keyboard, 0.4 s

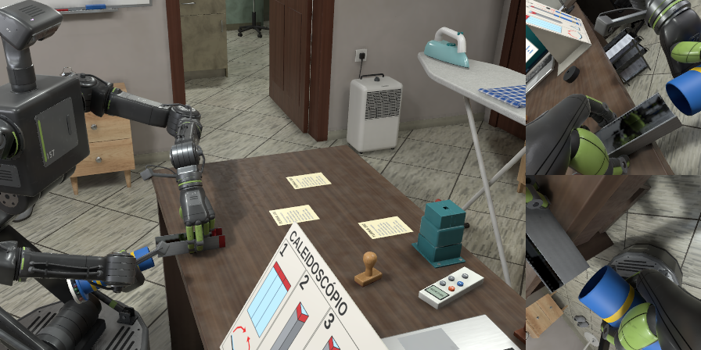R -344 806 1182, -42 3 91, 27 96 9, 14, tips 16 32 122, 21 62 123, 4 61 122, -12 59 119, -27 72 108. L -178 781 1210, 1 100 1, -32 -1 95, 37, tips 15 -19 124, 24 -70 125, 6 -71 125, -10 -41 62, -22 -40 56. Base. Camera 796, 0 44 90, 100 0 0

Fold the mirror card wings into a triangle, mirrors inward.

R> x14 L> r4 x2 middle 0 0 1 ring 0 0 1 little 0 1 1
